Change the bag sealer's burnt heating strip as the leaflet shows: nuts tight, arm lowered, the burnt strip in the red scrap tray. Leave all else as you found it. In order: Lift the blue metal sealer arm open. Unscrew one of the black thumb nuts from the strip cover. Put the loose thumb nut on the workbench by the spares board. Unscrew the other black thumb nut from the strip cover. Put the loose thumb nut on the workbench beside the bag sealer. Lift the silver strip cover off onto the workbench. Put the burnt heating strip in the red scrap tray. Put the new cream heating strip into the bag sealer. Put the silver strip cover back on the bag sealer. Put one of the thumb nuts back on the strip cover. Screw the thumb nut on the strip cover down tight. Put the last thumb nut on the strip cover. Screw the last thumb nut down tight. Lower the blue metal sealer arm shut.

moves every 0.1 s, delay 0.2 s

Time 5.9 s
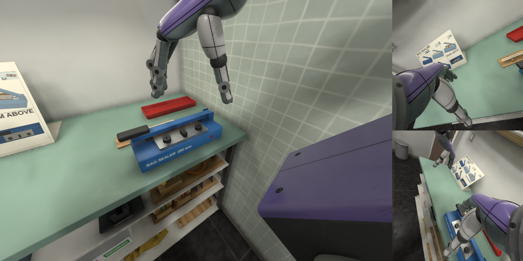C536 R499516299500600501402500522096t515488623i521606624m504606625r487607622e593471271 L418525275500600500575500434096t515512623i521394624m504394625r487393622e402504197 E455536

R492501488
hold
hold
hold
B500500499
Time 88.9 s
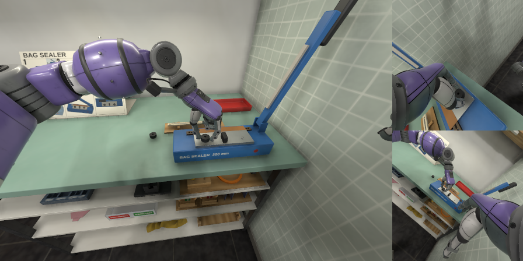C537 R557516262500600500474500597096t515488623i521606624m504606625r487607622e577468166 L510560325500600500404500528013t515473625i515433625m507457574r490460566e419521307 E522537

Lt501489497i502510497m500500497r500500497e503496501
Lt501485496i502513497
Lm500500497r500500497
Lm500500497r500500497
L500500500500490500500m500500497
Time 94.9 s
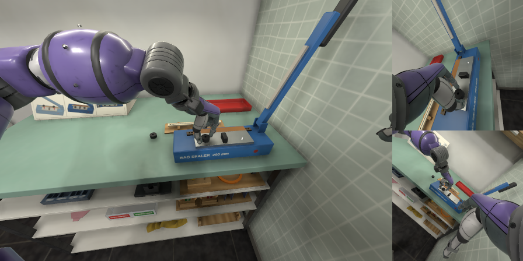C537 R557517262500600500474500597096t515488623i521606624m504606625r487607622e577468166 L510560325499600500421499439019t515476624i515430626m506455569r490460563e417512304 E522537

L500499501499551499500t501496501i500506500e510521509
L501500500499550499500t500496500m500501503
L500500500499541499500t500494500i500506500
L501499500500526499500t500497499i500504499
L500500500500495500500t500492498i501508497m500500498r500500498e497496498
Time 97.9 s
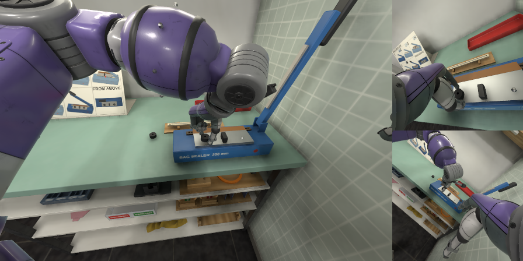C537 R557516262500600500474500597096t515488623i521606624m504606625r487607622e577468166 L510560325500600500544500410019t515477624i515429625m507456573r490460565e450499310 E522537

L499500500500558499500
L499500500500558499500
L500500500500556499500e457519485
L500500501500552499500
L500499501500550499500m500500501
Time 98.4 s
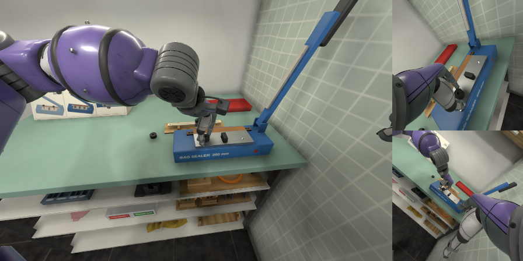C537 R557517262500600500474500597096t515488623i521606624m504606625r487607622e577468166 L510560325499600500445499416019t515477624i515429625m507456574r490460566e423510307 E522537

L500499501499549499500
L500500501499549499500t500496500i499505500
L500500501499551499500
L500500500499549499500t500496500i500505500
L500500500499539499500t500496500i500506500
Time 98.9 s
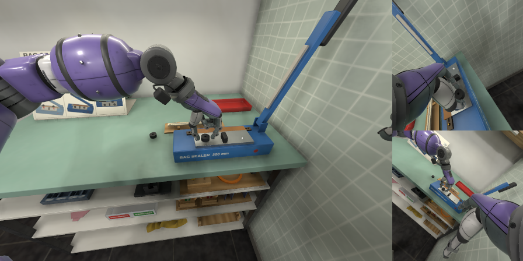C537 R557516262500600500474500597096t515488623i521606624m504606625r487607622e577468166 L510560325499600500400499491016t515475624i515431626m507456574r490460566e415517304 E522537

L501501500500520500500
L500501500500489500500t500499500i500502499
L500501500500461501500t500494499i501507498m500500498r500500499
L499500500500449500500t501488497i502511496m500500497r500500497
L500499500501449500500t502486496i502514496
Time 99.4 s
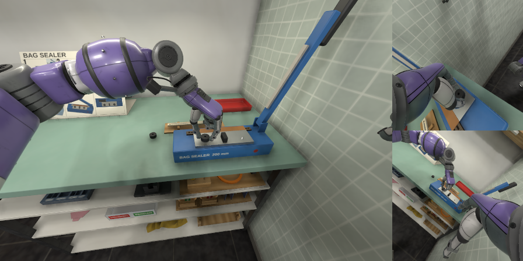C537 R557516262500600500474500597096t515488623i521606624m504606625r487607622e577468166 L510560325500600500402500520012t515473624i515436626m507456574r490460566e420521308 E522537

L500500500501450500500t502486496i502515495m500500497r500500497
L500500500500449500500m500500497r500500497
L500499500500449500500m500500497
L500499500501446500500m500500497r500499497
L500500500501442500500
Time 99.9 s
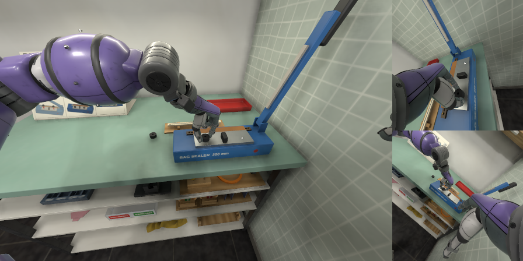C537 R557516262500600500474500597096t515488623i521606624m504606625r487607622e577468166 L510560325499600499424499435009t514471624i515436625m507456570r490460561e415516304 E522537

L500499499501441500500m500500497r500499497e551483516
L500499499501442501500e556482513
L500500500500442501500m500500497r500499498e558478507
L501500500500447501500t501492498i501509498m500500499e552476501
L500499499501460502500t500499500i500502500m500500501r500500501e539475496
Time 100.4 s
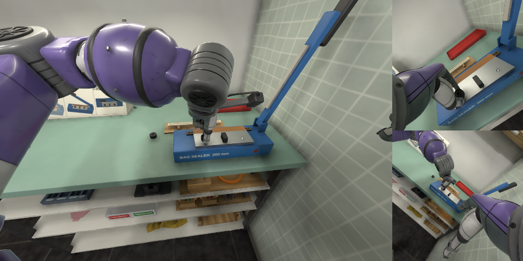C537 R557517262500600500474501597096t515488623i521606624m504606625r487607622e577467166 L510560325501600499515499401009t515471624i515436625m507456566r490459557e436509311 E522537

L500499499501484502500t500501500i500499500
L500499500500518501500t500502500i500499500
L500500500500544500500t500502500i500499500m500500501
L499500500500555499500t500503500i500498500
L500500500500557500500t500504500i500497500
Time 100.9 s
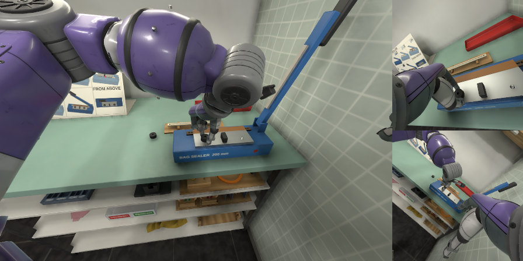C537 R557517262500600500474500597096t515488623i521606624m504606625r487607622e577468166 L510560325500600499539500408013t514473624i515434626m507456566r490458558e448501311 E522537

L500500500500558500500t500503500m500500501r500501501e446519488
L500500500500557499500i500498500m500500502r500501504
L499499500500556499500m499500505r500501506
L499500501500553499500m499500506r500500506e470517488
L500499501500550499500
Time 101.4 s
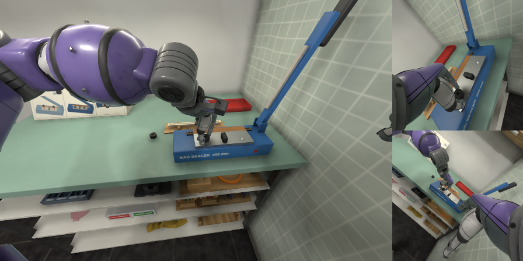C537 R557517262500600500474500597096t515488623i521606624m504606625r487607622e577468166 L510560325499600500442499418018t514476624i515430626m507456568r490460560e423509306 E522537

L500500501499549499500t501499500i500503499m500500503r500500502
L500499501499540499500t501495500i500506499
L500500501499529499500i500506500
L500500500500517499500e505503503
Lt500497500i500504500
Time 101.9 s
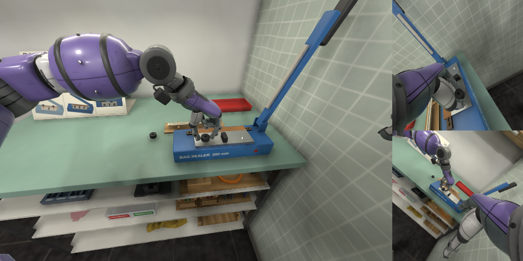C537 R557516262500600500474500597096t515488623i521606624m504606625r487607622e577468166 L510560325500600500401500486014t515474624i515433625m506457574r490460566e415516304 E522537

Lt500497499i501504499
Lt500491498i501509497m500500497r500500498
L500500500499494500500t501487496i502513495r500500497
L500499500500486500500i502512496m500500497
L500498500500474500500t502486496i502512496m500500497r500500497
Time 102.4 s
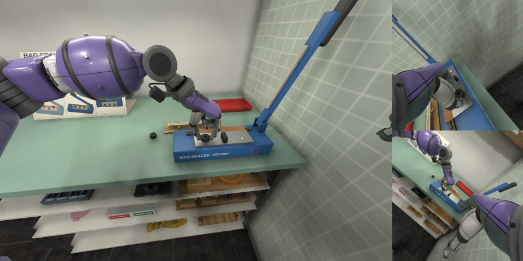C537 R557517262500600500474500597096t515488623i521606624m504606625r487607622e577468166 L510560325500600500400500496010t515472624i515436625m506456573r490460565e416517304 E522537

L500499500500463500500m500500497r500500497
L500499500500457500500m500500497e504484498
L500500500500456500500m500500497r500499497
L501500499500456500500
L501500499500456500500t501487497m500500497r500499497
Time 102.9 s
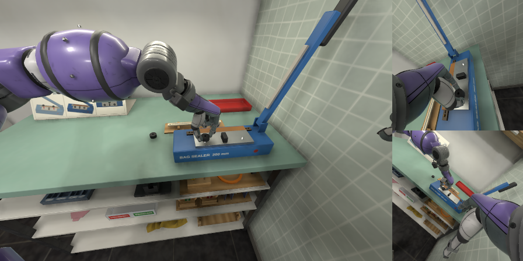C537 R557516262500600500474500597096t515488623i521606624m504606625r487607622e577467166 L510559325500600500419500442010t516471624i516436625m507456568r490460560e415513303 E522537

L501500500500455501500
L500500500500455501500m500500497r500499498e539493515
L500500500500455501500
L500500500500456501500e544487509
L501500499500457501500m500499499r500499499e544484505
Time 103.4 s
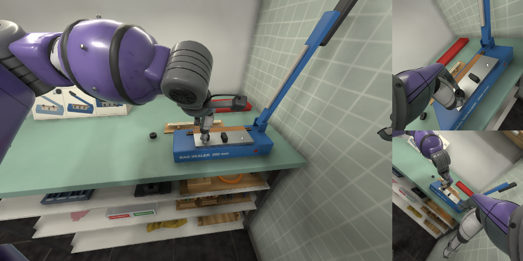C537 R557517262500600500474500597096t515488623i521606624m504606625r487607622e577468166 L510560325500600499484499401010t515471624i515436625m507456564r490458556e428507308 E522537

L501499499500455501500
L500499499500462501500
L500499499500472501500e525494500
L500499499500484501500
L500499500500493501500e508494498
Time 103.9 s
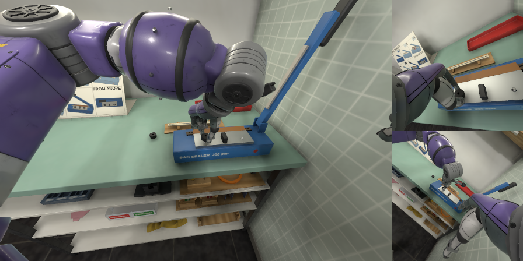C537 R557517262500600500474500597096t515488623i521606624m504606625r487607622e577468166 L510559325501600500554500416010t515471624i515436625m507455563r490457555e448503311 E522537

hold
hold
L500491500
L498484500499501500500
L485483502500506500500
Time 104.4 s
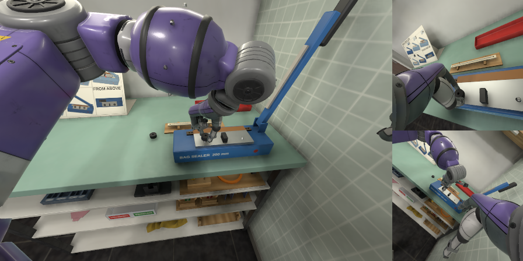C537 R557517262500600500474500597096t515488623i521606624m504606625r487607622e577468166 L510559325500600500562500422010t515471624i515436625m507455563r490457555e452501311 E522537

L471489504500511500500
L459495506500515500500e445502491
L454500507500517500500e437509487
L452503507499518500500e434516482
L453505507499518500500e436521477
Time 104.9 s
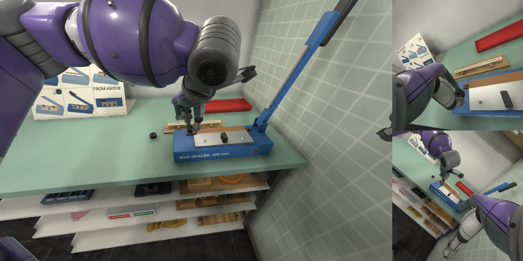C537 R557517262500600500474500597096t515488623i521606624m504606625r487607622e577468166 L497553327500600500548500412010t515471624i515436625m507455563r490457555e438499308 E522537

L455512507500517500500e439531475
L460521506500515500500e449536475
L474535504500510500500e467531482
L488543502
L498540500
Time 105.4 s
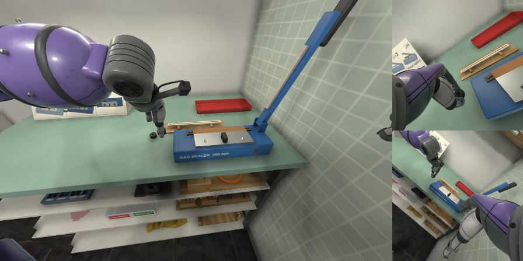C537 R557517262500600500474500597096t515488623i521606624m504606625r487607622e577468166 L474560331500600500520499402010t515471624i515436625m507455563r490457555e406512297 E522537

L500533500
L500523500500500500500
L500514500
L500506500
hold
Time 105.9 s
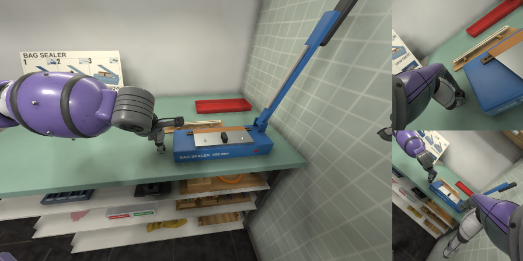C537 R557516262500600500474500597096t515488623i521606624m504606625r487607622e577468166 L473577331500600499518499402010t515471624i515436625m507455563r490457555e403521295 E522537

hold
L500502500t501493498i501506498
Lt500499500i500501500
Lt500501500i500499500
L500502500t500502500i500499500
Lt500502500i500498500
Lt500503500i500497500
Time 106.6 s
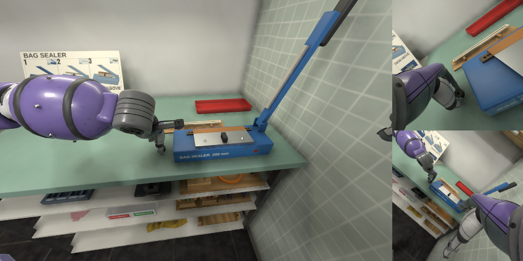C537 R557517262500600500474500597096t515488623i521606624m504606625r487607622e577468166 L473578331500600500518500402012t515472624i515435625m507455563r490457555e403522296 E522537

Lt500506500i500493500m500501504r500502504
L500498500t500506500i500495500m500501506r500503506
L500489500i500496500m500500506r500502508
L500478500m500500506
L500464500m500500506r500500504e500486497
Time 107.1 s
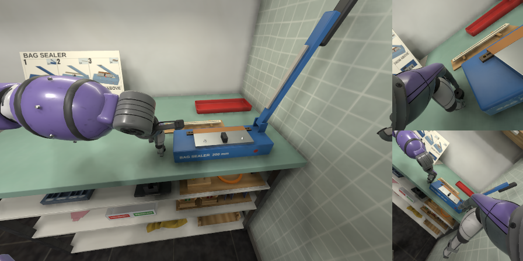C537 R557517262500600500474500597096t515488623i521606624m504606625r487607622e577468166 L473578331500600499518499402020t515478624i515428625m507456566r490459559e403522296 E522537

L502455500t500502500i500498500r500500503e502481498
L511454499t500502500e511479505
L523459498500501500500e522476512
L538475498500502500500e535477520
L549490497500502500500e546480525
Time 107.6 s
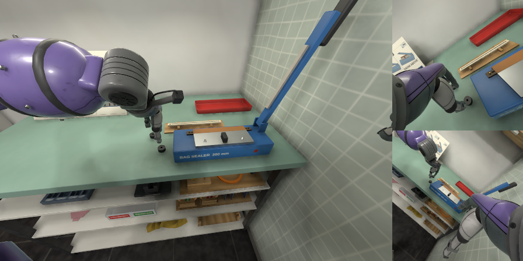C537 R557516262500600500474500597096t515488623i521606624m504606625r487607622e577468166 L475560331500600500518500402024t515481624i515426625m507456574r490460566e404514295 E522537

L554500496500502501500e553482525
L554501496500502500500
L554501496
L554500496500502499500
L550501496e549494509
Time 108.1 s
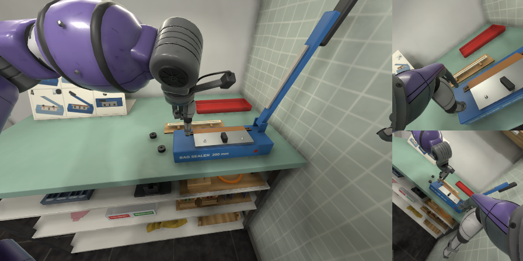C537 R557517262500600500474500597096t515488623i521606624m504606625r487607622e577468166 L499553329499600500515500401025t515481624i515425625m507456574r490460566e427504307 E522537

L544501496500502500500e543495505
L532500497e531496502
L520500499
L509500500
hold
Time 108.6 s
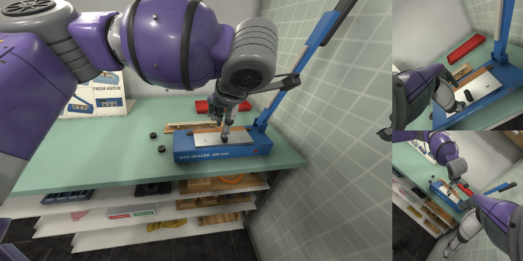C537 R557517262500600500474500597096t515488623i521606624m504606625r487607622e577468166 L523554327499600499512499401025t515481624i515425625m507456574r490460566e451501311 E522537

hold
hold
L499508500
L499515500t500497500i500501500
L500517501t500492500i500507500
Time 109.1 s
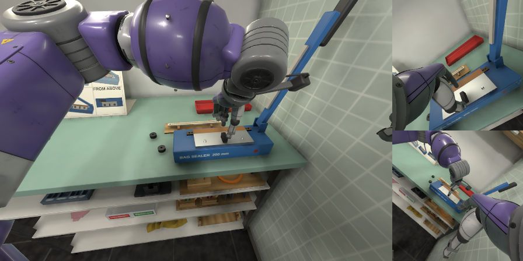C537 R557517262500600500474500597096t515488623i521606624m504606625r487607622e577468166 L525554327500600500512500401025t515481624i515425625m507456574r490460566e453501311 E522537

L500515500501501499500t500488500i500510500
L500509500t500489500i500511500
L500503500500500500500t500499500i500501500
Lt501495498i501505498m500500499r500500498
L500500500t501490497i502510497m500500497r500500497
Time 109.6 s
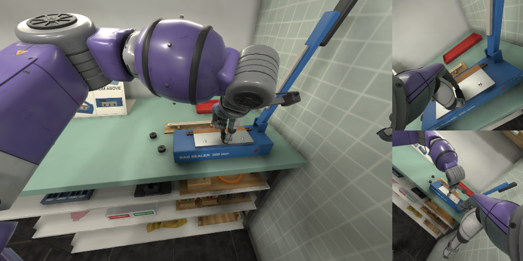C537 R557517262500600500474500597096t515488623i521606624m504606625r487607622e577468166 L525561327500600500511500401014t515473625i515432626m507456574r490460566e453505313 E522537

L500494500t502488497i502512497
L500488500t501487497i501513497m500500497r500500497
L500482500i501513497m500500497r500500497
L498481502t501487497m500500497e496489496
L490483512m500500497r500499497e489491496
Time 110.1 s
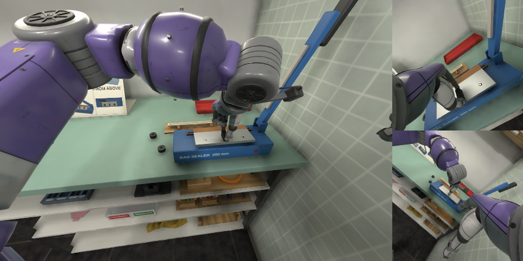C537 R557517262500600500474500597096t515488623i521606624m504606625r487607622e577468166 L525558327500600500512500401013t515473624i515433625m507456570r490459562e453504312 E522537

L481489524500499500500
L472495536500498500500m500500497r500499497
L468499541500498500500
L467500542501498500500m500500497r500499498e470507497
L467500542501498500500e473506496
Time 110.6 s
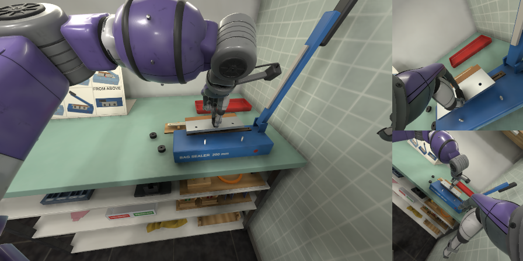C537 R557517262500600500474500597096t515488623i521606624m504606625r487607622e577468166 L516552338500600499513499401013t515472624i515432625m507456566r490458558e445503311 E522537

L466500543501497500500e477506496
L466501543i502514496m500499499r500499499
L467500542500498500500
L466500542500498500500
L467500542501498500500
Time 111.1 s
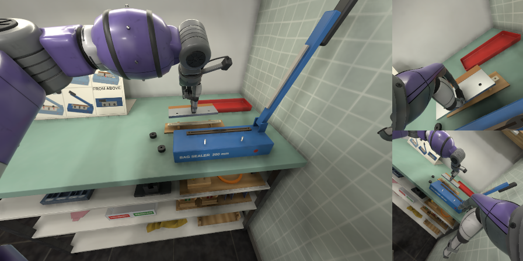C537 R557516262500600500474500597096t515488623i521606624m504606625r487607622e577468166 L499553361500600499517499401013t515472624i515432625m507456563r490457556e433507309 E522537

L467500543501498500500e494505499
L468502542501498500500e499504501
L469507540501498500500e501506502
L479524527501498500500e500513503
L489540515e498518503
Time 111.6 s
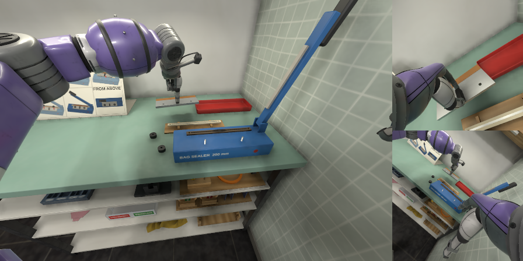C537 R557517262500600500474500597096t515488623i521606624m504606625r487607622e577468166 L481554383500600499521499402013t515472624i515433625m507455563r490457556e429511309 E522537

L497542505e497518502
L499536501e497515501
L500524499e499508501
L501515499
L501507499
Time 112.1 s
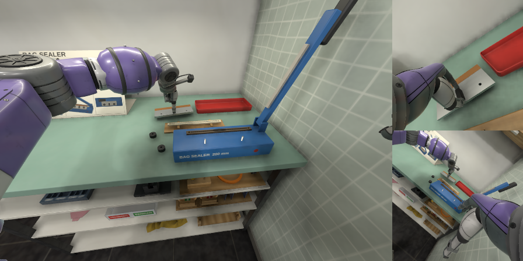C537 R557516262500600500474500597096t515488623i521606624m504606625r487607622e577468166 L476572389500600499522499402013t515472624i515433625m507455563r490457556e428518311 E522537

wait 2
L500502500t500493499i501507499
Lt499500500i500501500
Lt500501500i500499500
Lt500501500i500498500
Lt500502500i500498500
L500499500t500503500i500497500
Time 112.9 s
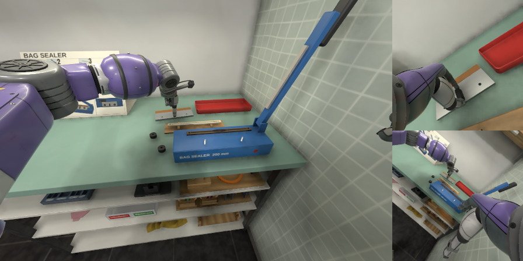C537 R557517262500600500474500597096t515488623i521606624m504606625r487607622e577468166 L477575389500600500522500402016t515474625i515432625m507455563r490457556e428520311 E522537

L500491500t500507500i500494500m500501504r500502504
L500480500i500496500m500502507r500503506
L500466500i500497500m500502508r500503507
L502458499m499500506r500501505
L509457492500501500500m499499504r500500504
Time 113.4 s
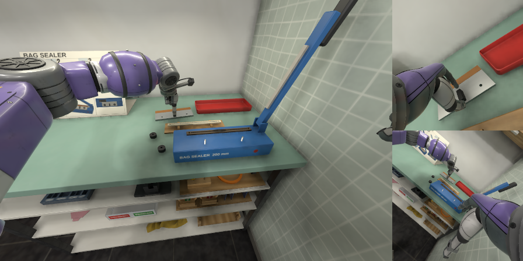C537 R557517262500600500474500597096t515488623i521606624m504606625r487607622e577468166 L477571389500600500522500402024t515480625i515426625m507456567r490459559e428519311 E522537

L518464483e504481497
L527478473500502500500m500500502e504485498
L534492467500502500500e505490499
L537500464499502500500e509493501
L537500464499502500500r500500501
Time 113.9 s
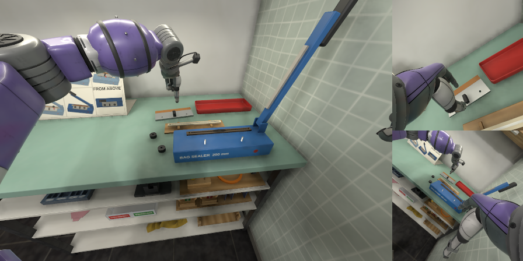C537 R557517262500600500474500597096t515488623i521606624m504606625r487607622e577468166 L483553382500600500521500402026t515482625i515424625m506457573r490460565e430510310 E522537

L536500464499502500500
L537500464500503500500
L537500464e520493503
L537500463500502500500e524492503
L536500464499502500500e525491502
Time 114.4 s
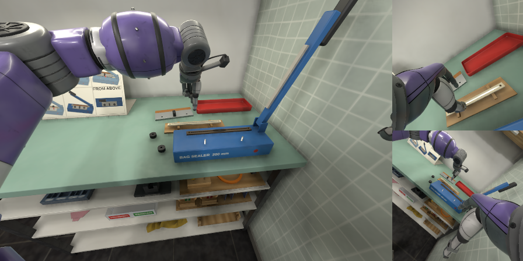C537 R557516262500600500474500597096t515488623i521606624m504606625r487607622e577468166 L502553363500600500517500401026t515482625i515424625m506457574r490460566e436507311 E522537

L536501465499503500500
L533504469
L527509474500502500500
L517513483
L506513494
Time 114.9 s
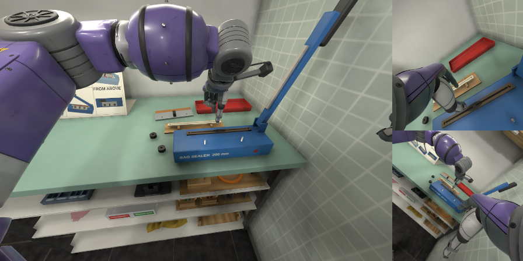C537 R557517262500600500474500597096t515488623i521606624m504606625r487607622e577468166 L521553345500600500513500401026t515482625i515424625m506457574r490460566e449504312 E522537

L500509500
hold
hold
L500500500
hold
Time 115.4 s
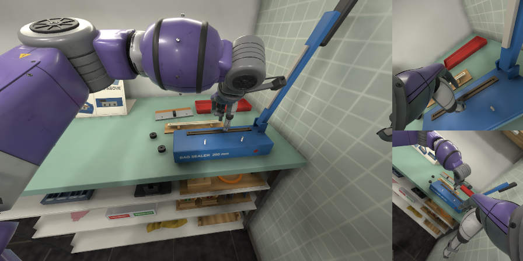C537 R557517262500600500474500597096t515488623i521606624m504606625r487607622e577468166 L525558341500600500512500401026t515482625i515424625m506457574r490460566e452506313 E522537

Lt500503501i500496501
Lt500512501i500486501
Lt500523500i500476500
Lt500526498i500475498
Lt501519497i501484497
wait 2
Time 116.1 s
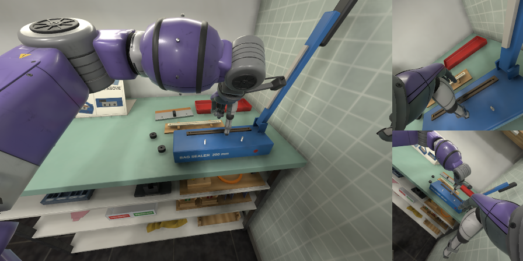C537 R557517262500600500474500597096t515488623i521606624m504606625r487607622e577468166 L525558341500600500512500401059t515503625i514401626m506457574r490460566e452506313 E522537

hold
hold
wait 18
L500502500t500490501i500504501
L500505500t500485501i500510501
L500507500t500484497i500512501
